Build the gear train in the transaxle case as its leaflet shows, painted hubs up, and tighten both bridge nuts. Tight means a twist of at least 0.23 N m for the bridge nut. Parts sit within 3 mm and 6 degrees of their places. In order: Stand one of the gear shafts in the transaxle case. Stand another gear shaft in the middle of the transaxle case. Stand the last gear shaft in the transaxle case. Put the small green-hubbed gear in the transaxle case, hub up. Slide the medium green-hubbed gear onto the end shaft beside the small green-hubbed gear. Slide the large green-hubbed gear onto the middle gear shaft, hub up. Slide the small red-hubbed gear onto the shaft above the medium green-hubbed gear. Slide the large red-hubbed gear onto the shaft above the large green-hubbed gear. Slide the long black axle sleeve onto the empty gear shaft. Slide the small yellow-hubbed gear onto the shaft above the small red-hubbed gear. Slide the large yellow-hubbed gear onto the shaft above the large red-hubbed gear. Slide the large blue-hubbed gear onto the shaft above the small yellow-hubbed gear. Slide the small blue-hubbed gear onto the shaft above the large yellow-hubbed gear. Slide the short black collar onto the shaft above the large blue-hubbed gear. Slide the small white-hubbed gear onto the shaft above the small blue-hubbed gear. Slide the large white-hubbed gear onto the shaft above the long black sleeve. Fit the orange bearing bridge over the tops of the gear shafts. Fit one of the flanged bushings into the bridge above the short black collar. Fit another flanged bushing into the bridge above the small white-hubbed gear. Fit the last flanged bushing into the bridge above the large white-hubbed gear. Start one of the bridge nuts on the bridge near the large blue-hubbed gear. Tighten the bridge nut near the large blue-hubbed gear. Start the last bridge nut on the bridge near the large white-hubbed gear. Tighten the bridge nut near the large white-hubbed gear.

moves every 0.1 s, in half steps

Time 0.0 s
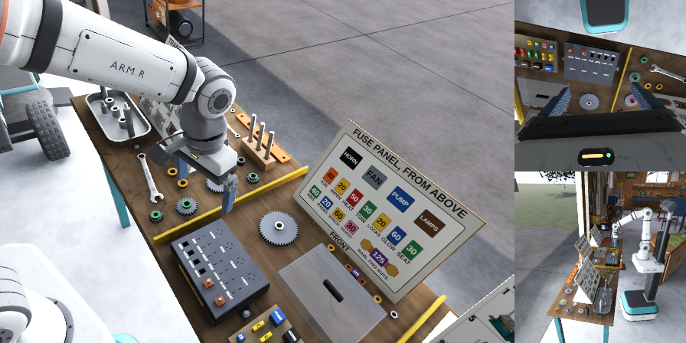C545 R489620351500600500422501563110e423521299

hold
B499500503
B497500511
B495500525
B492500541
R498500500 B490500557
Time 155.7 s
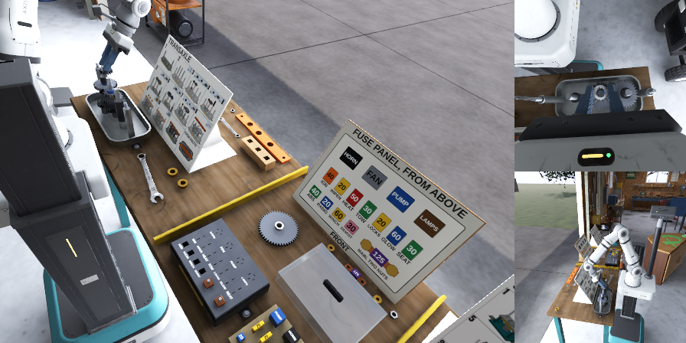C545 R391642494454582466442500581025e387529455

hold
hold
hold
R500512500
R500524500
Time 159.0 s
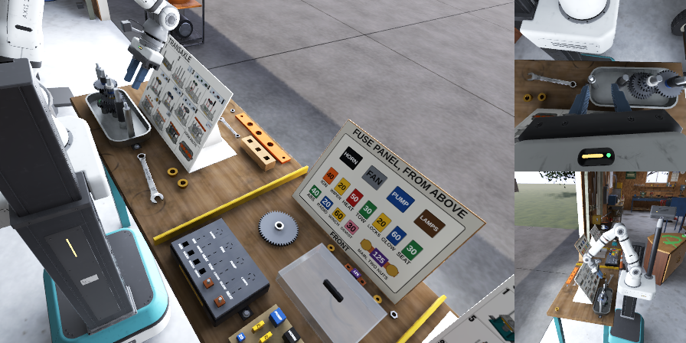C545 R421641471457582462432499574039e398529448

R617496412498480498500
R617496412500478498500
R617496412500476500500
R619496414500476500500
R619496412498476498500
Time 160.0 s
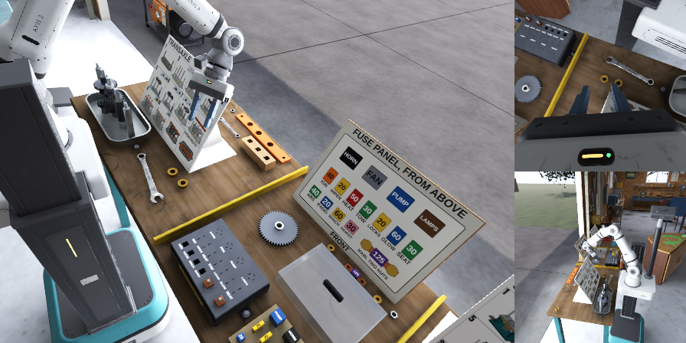C545 R479639427474582449410499544039e422537435

R613540418498478498500
R610554421500478498500
R608562423500480498500
R606566421500480498500
R606566423500482498500
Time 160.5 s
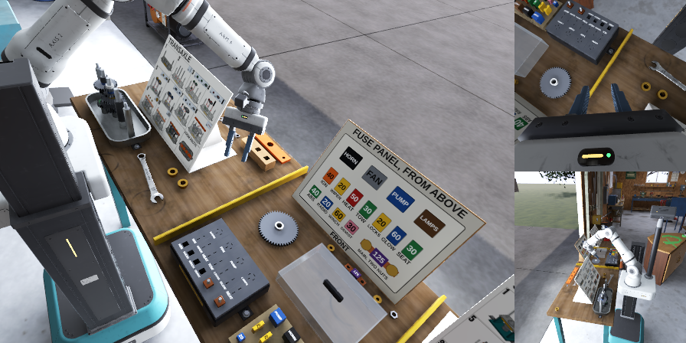C545 R506651406484582445404500528039e440551429

R606566423500482498500
R606566423500484498500
R604568423500486498500
R598572428500488498500
R587576437500488498500
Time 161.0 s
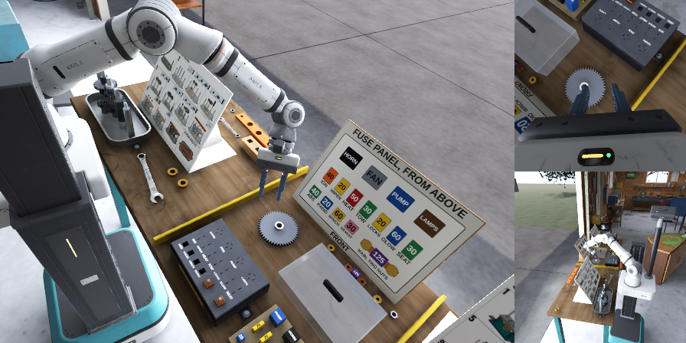C545 R531667387490582444401500517039e457573420

R560572459
R530562480
R509538495
hold
hold
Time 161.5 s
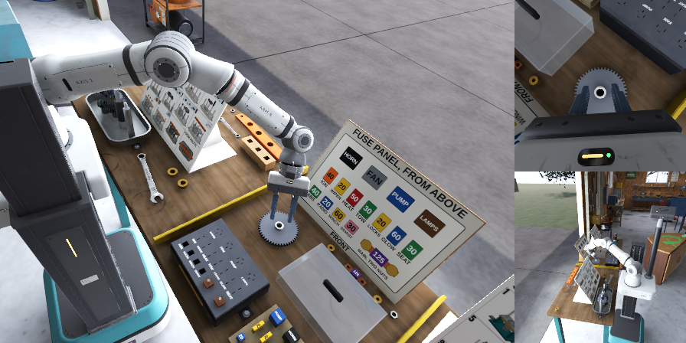C545 R539679381492582443401500514039e463587417

hold
R500500502
hold
R500500502
R500500502
hold
R500500502
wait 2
R500516496
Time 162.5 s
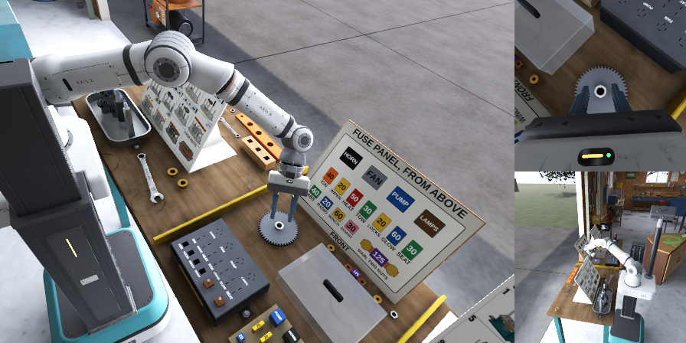C545 R540680381493582443401501513039e463587417

R501532494500498502500
R501540494
R502536498
R500522500
hold
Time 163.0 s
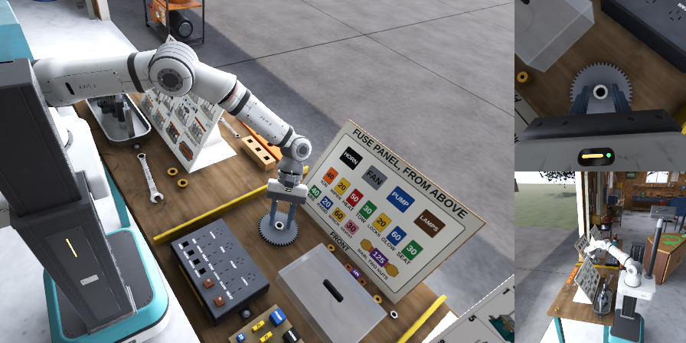C545 R540687380492582443401499513039e465592417

hold
R498498500500500498461
hold
hold
hold
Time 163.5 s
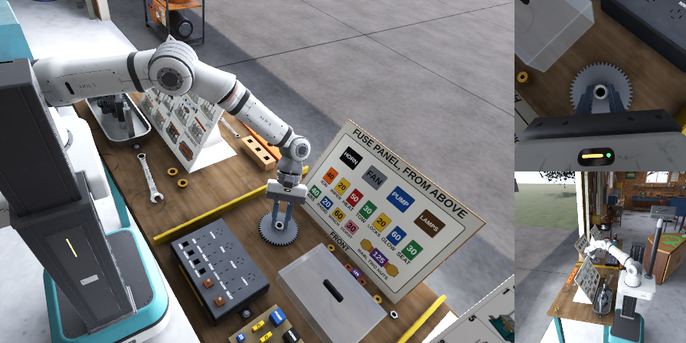C545 R540687380493582443401500512025e464592417

hold
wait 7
R498476500
R493450505500502502500
R470420520500504500500
R443404543498506498500
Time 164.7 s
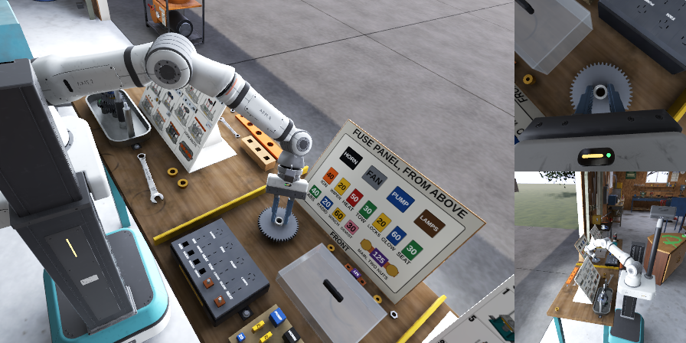C545 R538680382492582444401499514025e462585417

R415406562498510498500
R400416574498514500500
R390426577500516502500
R388428577500518502500
R388428577500518500500
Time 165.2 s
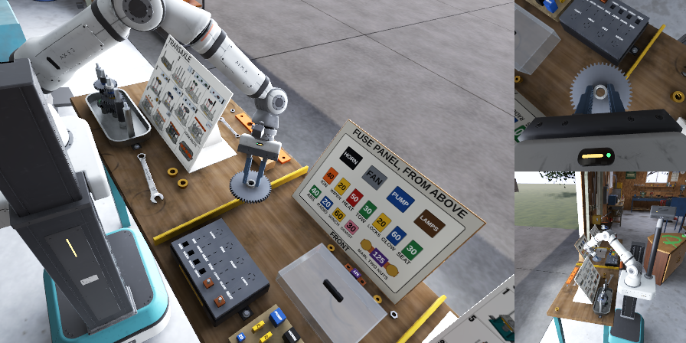C545 R513661399486582445403500525025e446558426

R390428577498520500500
R390428579498522500500
R388430579500522502500
R386436580500524502500
R385444582498524502500
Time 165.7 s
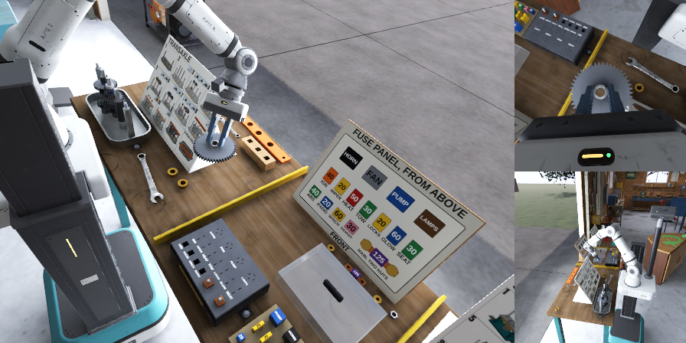C545 R485645419476582448409500542025e427541433

R381460584498526500500
R379474587498526500500
R377482587498526500500
R375486589500526500500
R375488589500526500500
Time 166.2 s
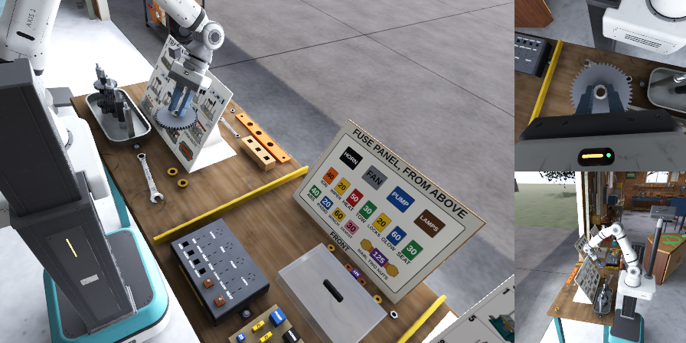C545 R455639441466582454420500560024e410532438

R377488587500526502500
R377488587498524502500
R377488589498522502500
R377486589500522500500
R379488587500520500500
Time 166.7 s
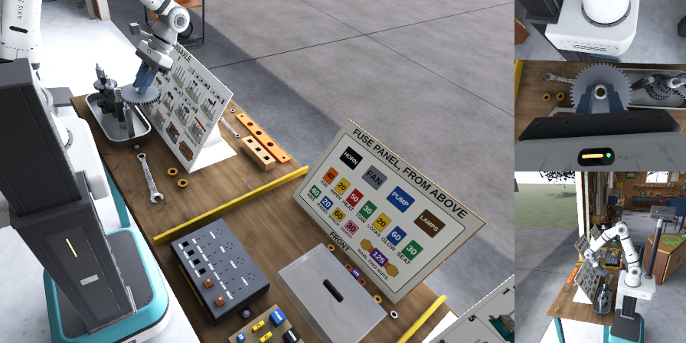C545 R425637463457582462434500575024e396527442

R385492584500516502500
R394500577500514502500
R426516555500510502500
R459530529
R485524512
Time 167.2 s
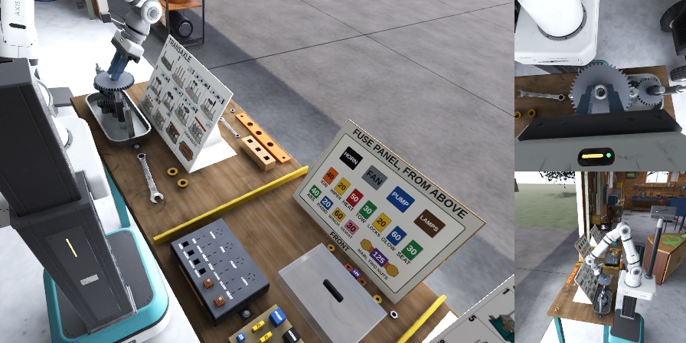C545 R403640479454582467441500581024e390527447

R498508504500502500500
hold
R500496500
hold
R500500502498498502500
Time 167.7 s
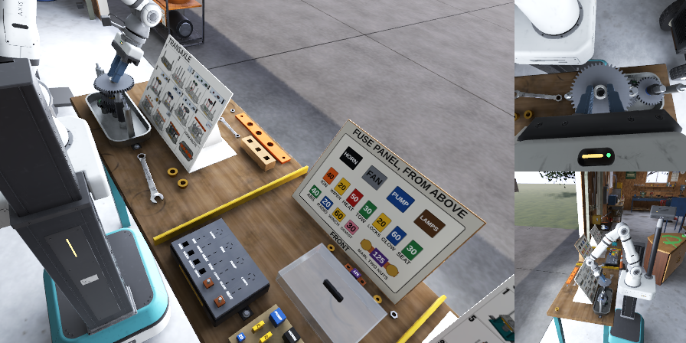C545 R402642479454582467442500581024e390527448

R500508500498494502500
R500516500500494500500
R500520500500494500500
R500522498
R502528498
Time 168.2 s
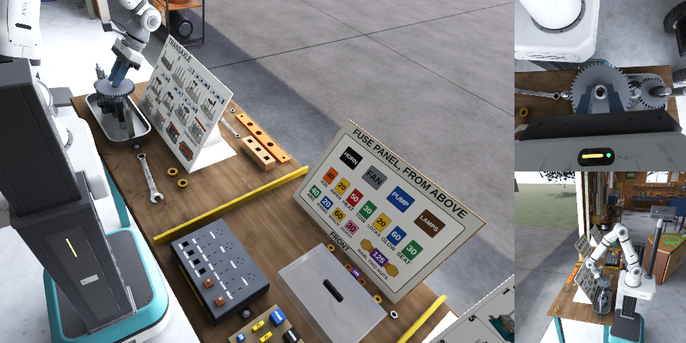C545 R402647479455582465438500579024e392529451

R502534500500500500500
R502538500
R500536500
R500530500
R500518500
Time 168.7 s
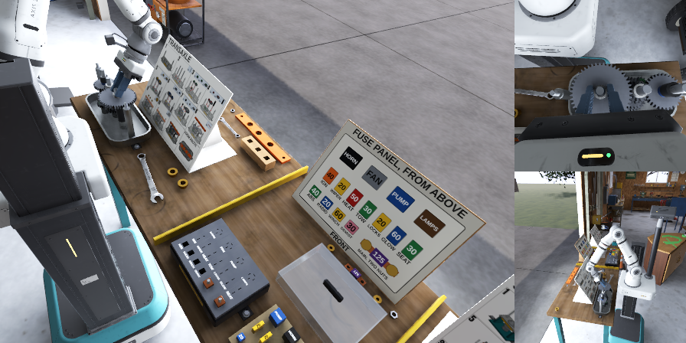C545 R402657479455582465438500579024e397533457

hold
hold
R500502500500500500511
hold
hold
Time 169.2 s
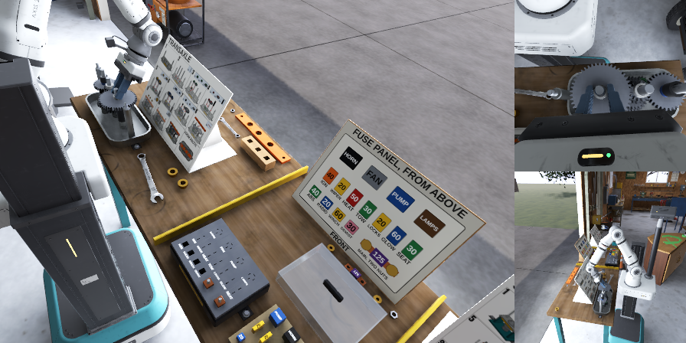C545 R402658479455582465438500579029e397533458

hold
hold
hold
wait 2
R500476500
R506452499500498500500
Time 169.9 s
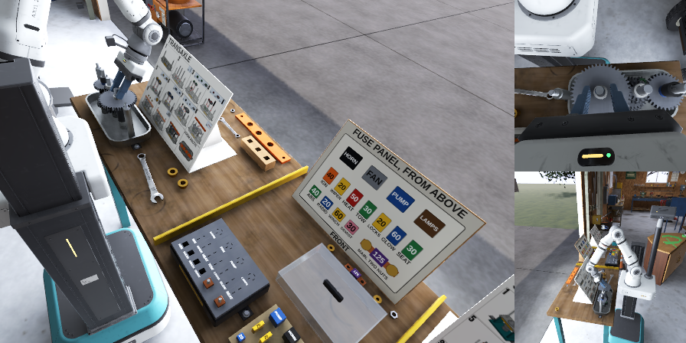C545 R402655479455582465438500579035e397533458

R530428501502494498500
R559418501504488496520
R593422503507478493500
R615432503509470493500
R629440503511462491500
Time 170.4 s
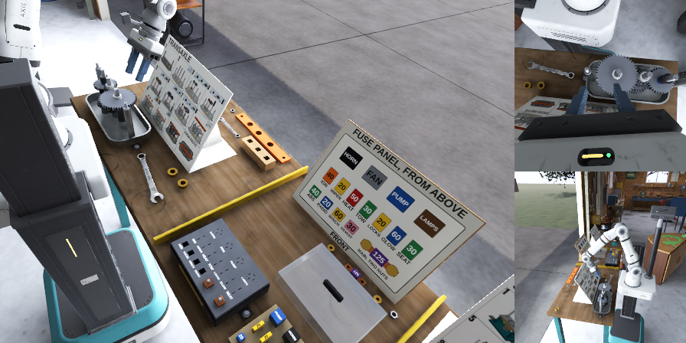C545 R422637479465586463426499567051e394528448

R635442504513456488500
R635442504515452488500
R634442507517450490500
R636446508519446492500
R638450508521444491500
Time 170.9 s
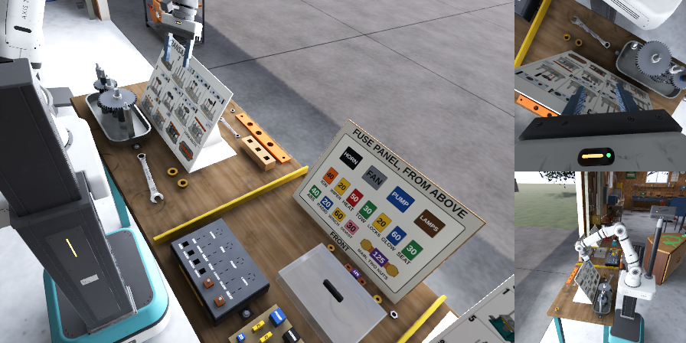C545 R456622481488593466405499531055e398529446

R640466508521442493500
R644482509524440495500
R646500511524438497500
R642514512524440499500
R622546510520450500500
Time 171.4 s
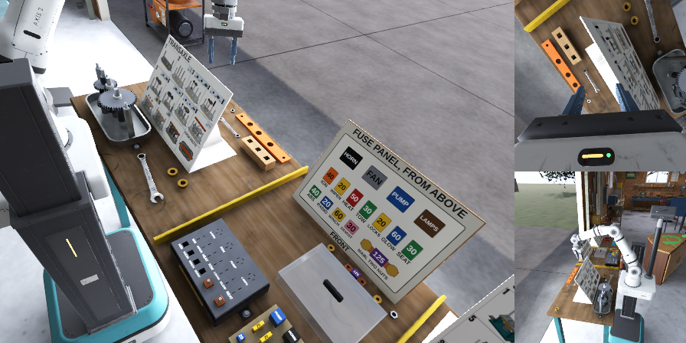C545 R491620482502599484402499481055e412535446

R602582508516460500500
R584608508512468503500
R575620507510472503500
R573624506510476503500
R571626506510478501500
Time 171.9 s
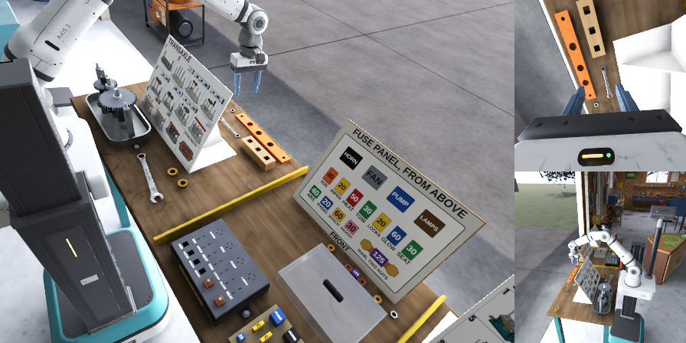C545 R511647484502600494410499457055e431550451

R571626504508480501500
R569626506508480503500
R567624504506482503500
R561618503506486501500
R541598503504492500500
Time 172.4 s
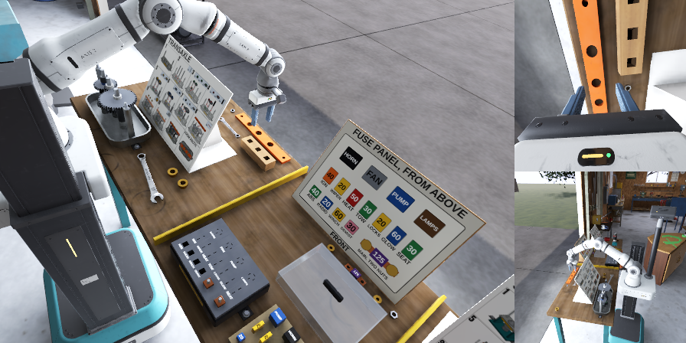C545 R528677484500600499417499444055e450574454

R520572502502496500500
R506538501
R502516500
hold
hold
hold
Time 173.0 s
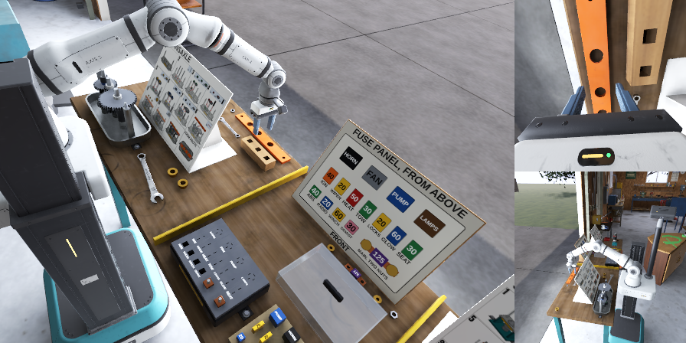C545 R529684485500600500418500443055e454581454

R500516502
R500534504
R498544504
R500538502
R500522500
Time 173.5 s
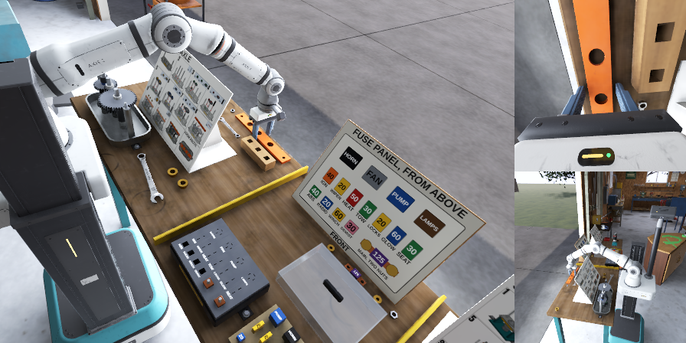C545 R529692485500600500418500443055e455586455

hold
hold
R500500500500498500460
R500500500500498500460
R500500500500500500460
R500500500500500500460
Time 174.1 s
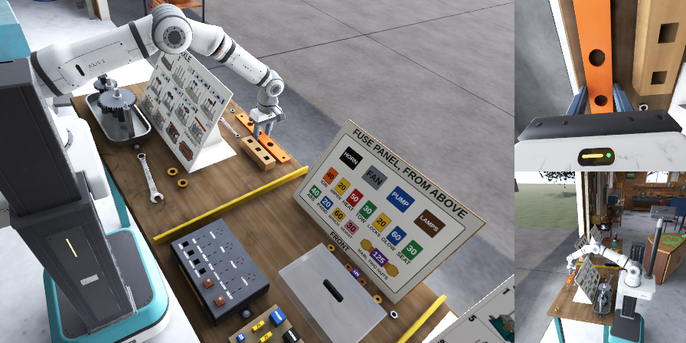C545 R529692485500600500418500442042e455587455

R498500500500500500460
R500500500500500500490
R500500500500500500490
R500500500500500500490
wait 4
R498476500
R494450501
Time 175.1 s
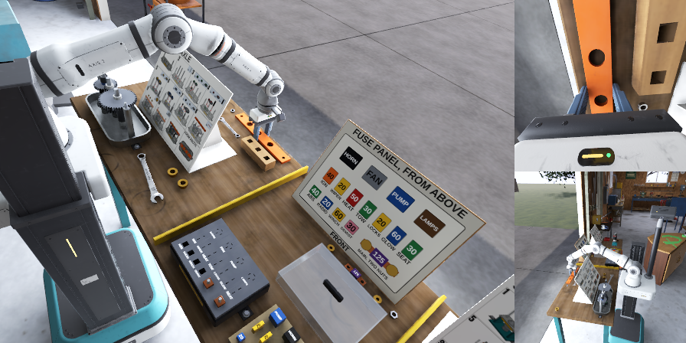C545 R529691485500600500418500442042e455586455

R478410503
R456386501
R438370503
R428372502
R424374503
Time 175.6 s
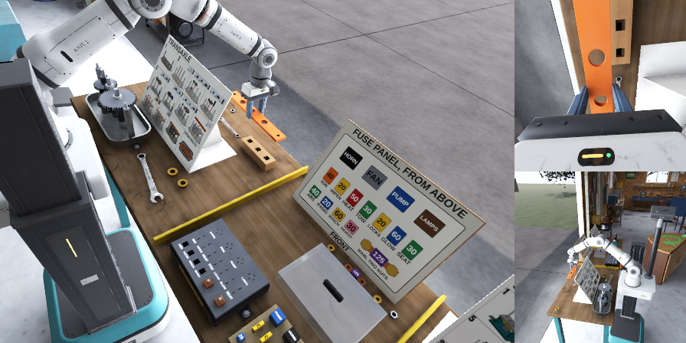C545 R518664486501600500418501443042e443563453

R424376503
R424374503
R422374505
R422374505
R420380503
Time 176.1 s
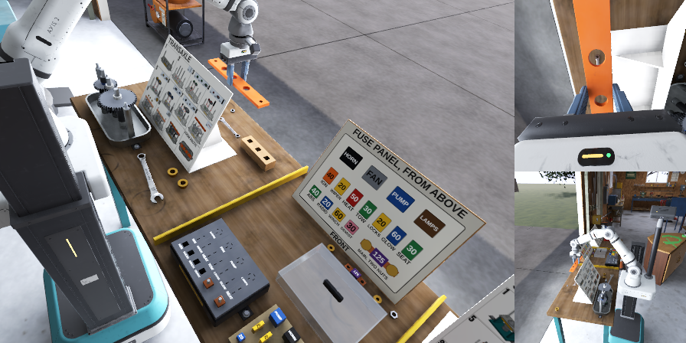C545 R499634487501600500418500443042e422541447

R408402503
R390430505
R372464507
R362488506
R358512504
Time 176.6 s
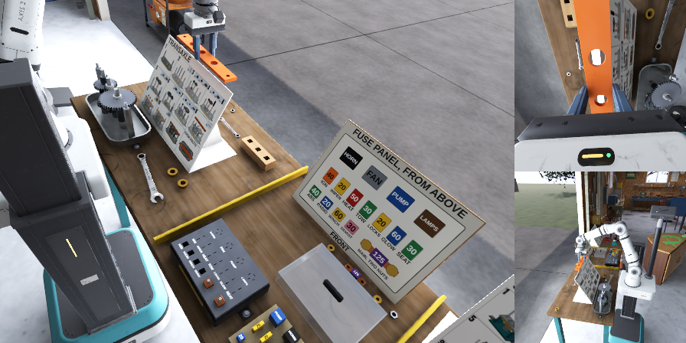C545 R470619488501600500418500443042e398527440

R358524504
R360536504
R362542506
R364546506
R364548506
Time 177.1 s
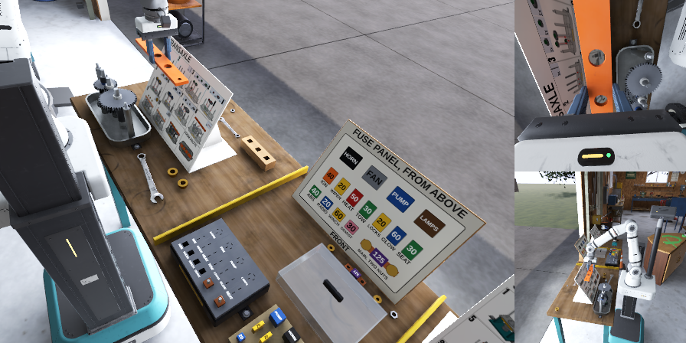C545 R436628490501600500418501443042e381522432

R364548504
R364548504
R366548504500498502500
R376548504
R408548503
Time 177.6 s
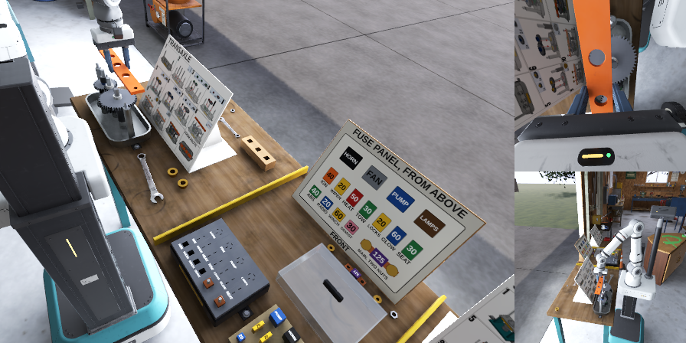C545 R402641491501600500419501442042e373521428

R444544503
R476528501
R492512501
R500500500
hold
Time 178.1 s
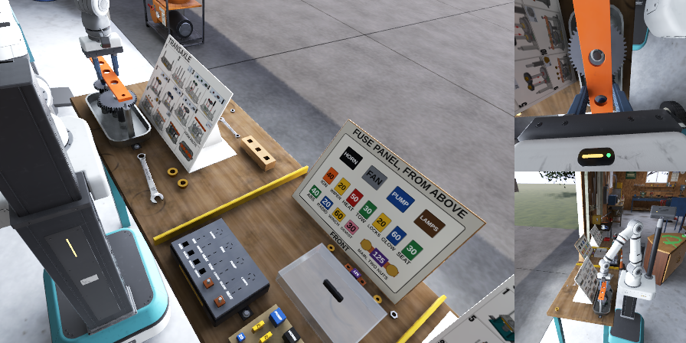C545 R395648491500600500419500442042e373521432

hold
hold
hold
R500502500
R500508500
R500510500
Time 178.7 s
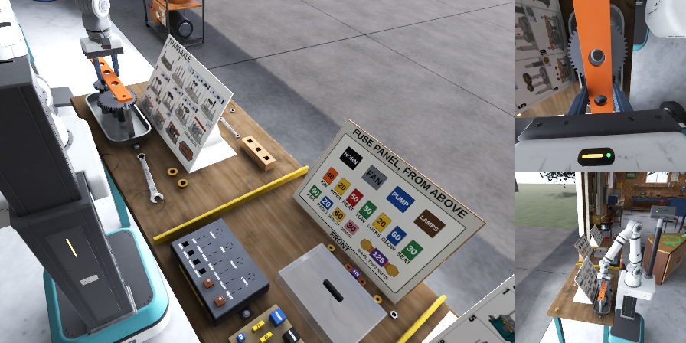C545 R395649491500600500419500442042e373522433

R500510500
R500510500500500498500
R500510500
R500510500
R500510500
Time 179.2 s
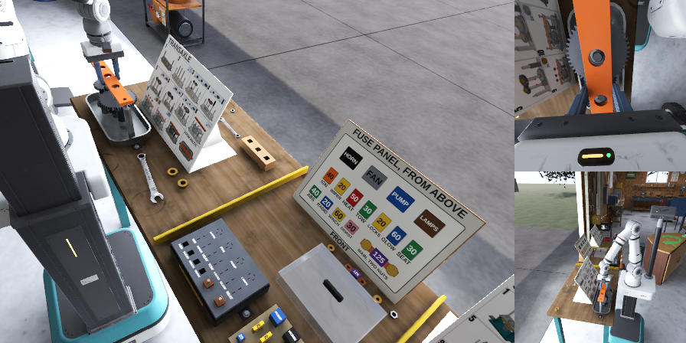C545 R395652492501600500419500442042e374522435

R500510500
R500510500
R500510500
R500510500
R500510500
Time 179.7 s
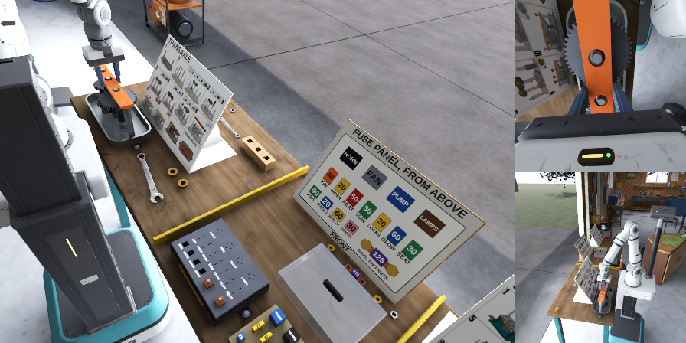C545 R395655492501600500419500442042e375523438

R500510500
R500510500
hold
hold
hold
hold
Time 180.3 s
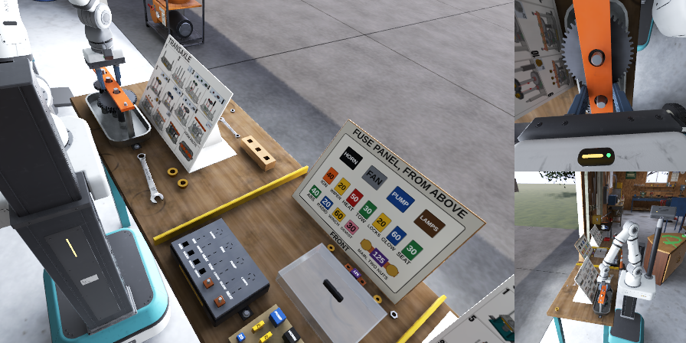C545 R395657492501600500419500442042e376523441

R500500500500500500510
R500500500500500500509
hold
hold
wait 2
R500476504
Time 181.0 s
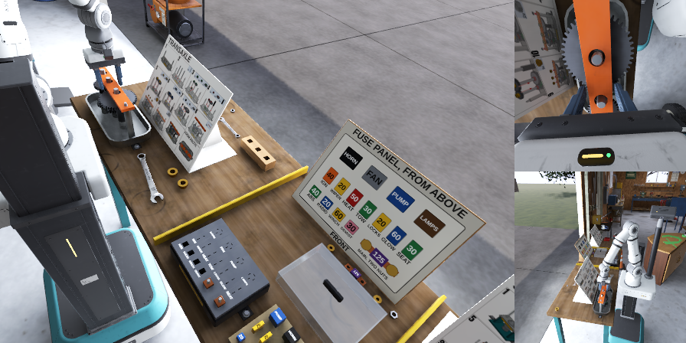C545 R395657492501600500419501442051e376523441

R503454512500498500494
R507440543500492500500
R513448579500484500500
R522474616500474500500
R530502633500468500500
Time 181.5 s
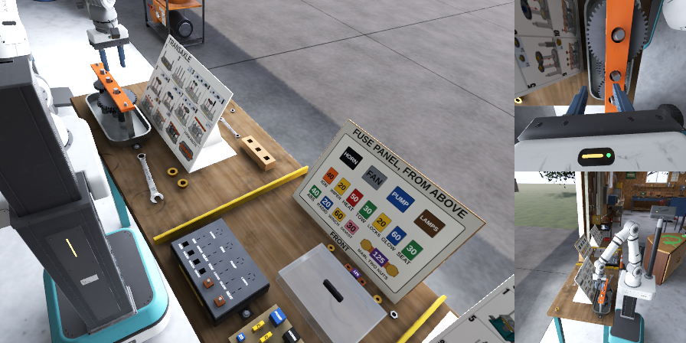C545 R398646506501600500425501434045e376524442

R536520639500462500500
R542526638500456500500
R550526633500452502500
R559526630502452502500
R571530625502452500500
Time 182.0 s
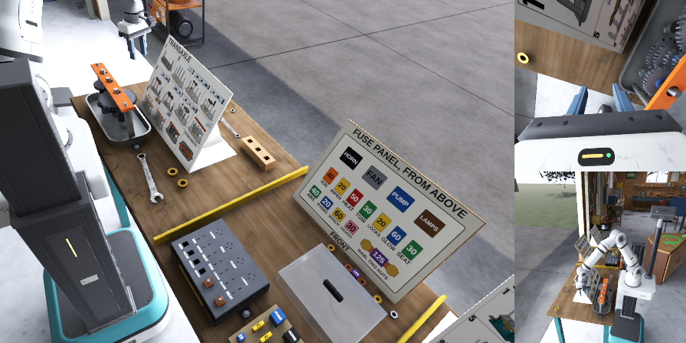C545 R410651540500600499455499411045e386537471

R578536618502452500500
R585546609502454500500
R590558600502458500500
R595566592502462500500
R595568588504466500500
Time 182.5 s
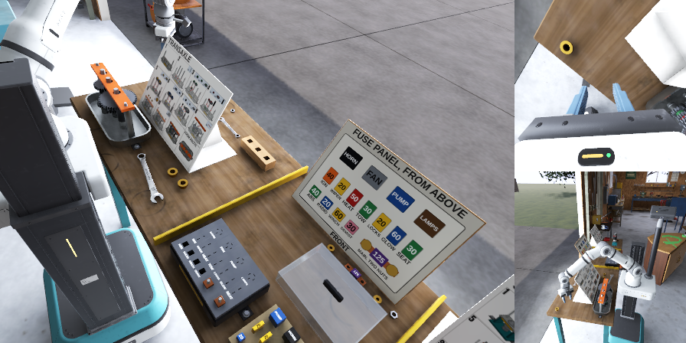C545 R431663567500600499492499400045e399560493

R594572582504470500500
R587574572502476498500
R562572547502486498500
R531562525502494500500
R511536507502498500500
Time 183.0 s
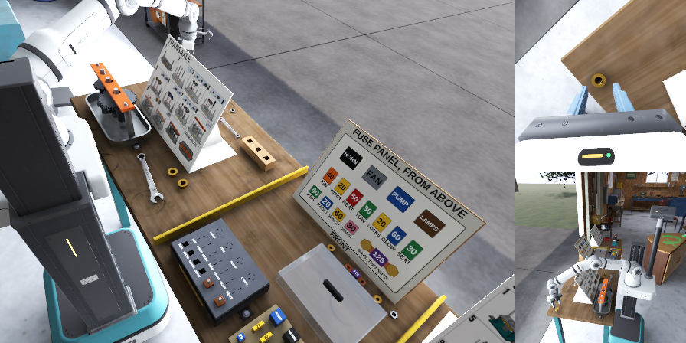C545 R448680581500600500509500400045e410588504

hold
hold
hold
hold
hold
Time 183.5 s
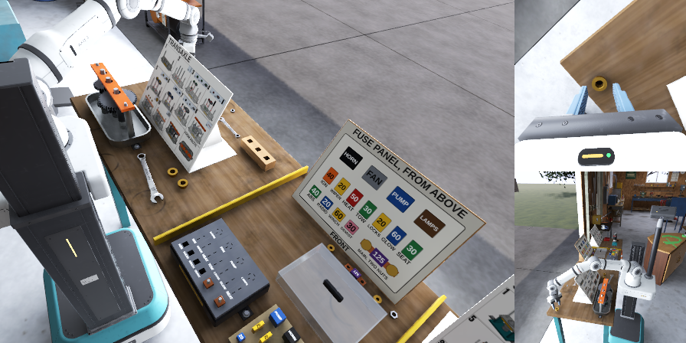C545 R449682582500600500510500400045e410589505

R500516500
R498532502
R498540502
R498534502
R500520498
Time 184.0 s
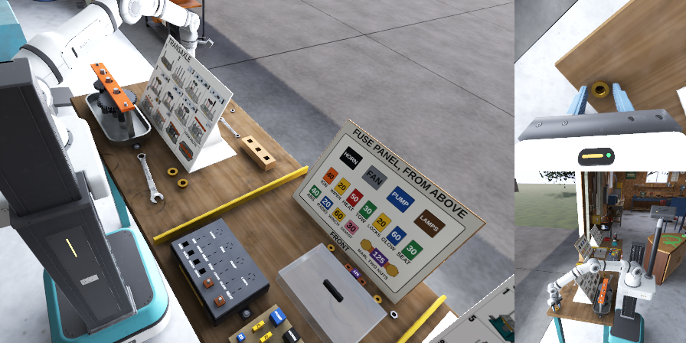C545 R449689582500600500510500400045e410593506

R500508500
hold
R500500500500500500460
R500500500500500500460
R500500498500500500460
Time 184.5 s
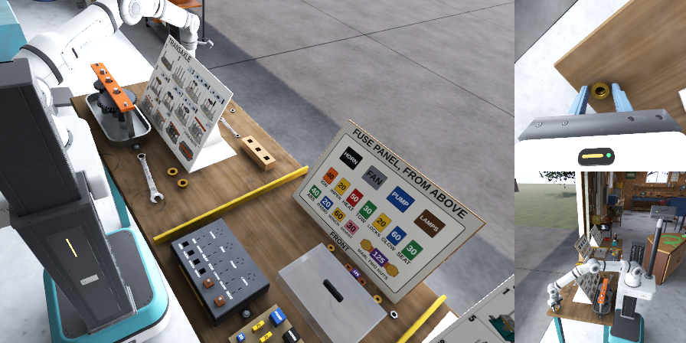C545 R449690582500600500510500400038e410594506

R500500500500500500460
R500498500500500500467
hold
hold
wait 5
R500476498
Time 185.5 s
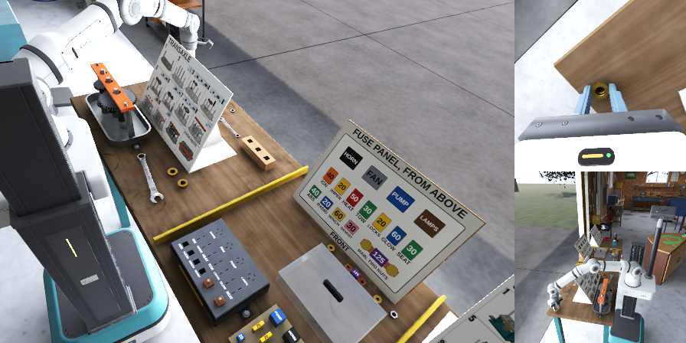C545 R449689582500600500510500400031e410594506

R495454495
R476430481500498500500
R451424463500494500500
R425426444500490500500
R409438426500486500500
